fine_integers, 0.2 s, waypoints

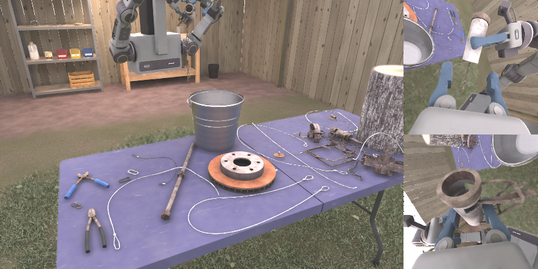R 412 3 601, 25 71 -66, -6 -66 -74, 38. L 369 76 619, 27 -81 -52, -63 -55 54, 64. Base. Camera 1595 -718 639, -75 50 -43, 55 83 0
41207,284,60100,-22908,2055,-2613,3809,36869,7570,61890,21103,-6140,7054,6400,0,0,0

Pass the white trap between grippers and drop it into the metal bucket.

41205,158,60132,-22964,2045,-2630,10,36945,7573,61817,21149,-6181,7088,6400,2764,12877,-2315
